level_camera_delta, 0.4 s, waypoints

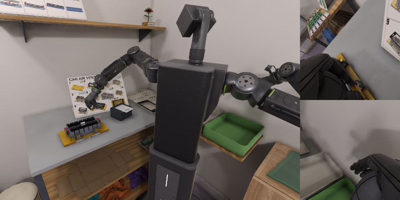R 578 271 802, -50 85 16, 33 2 94, 81, tips 13 -10 103, 18 89 104, 3 90 105, -11 90 102, -24 88 86. L -375 471 915, 11 99 2, 83 -11 55, 2, tips 13 -28 104, 13 -48 106, 5 -37 55, -9 -35 48, -18 -34 44. Base. Camera 578, 1 40 92, 100 -4 0

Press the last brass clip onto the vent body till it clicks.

R500500500500500499500t500500500i500500500r500500500 L476536466501486503498t500492498i501508497m500500500r500500500l501501500 B500500501
